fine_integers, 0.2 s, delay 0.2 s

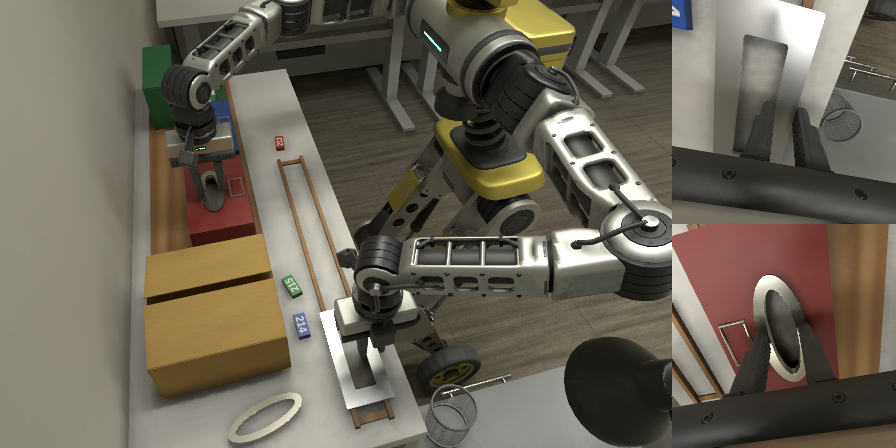R 548 34 96, 1 0 -100, 100 -2 1, 29. L 348 400 24, 0 0 -100, -100 2 0, 19. Base. Camera 505 737 711, -19 -65 -74, -96 28 0
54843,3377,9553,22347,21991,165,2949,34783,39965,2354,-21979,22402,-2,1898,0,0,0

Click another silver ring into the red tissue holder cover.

54841,3370,6694,22356,22039,6,2949,34988,39984,2247,-22001,22408,12,32,14,10,4
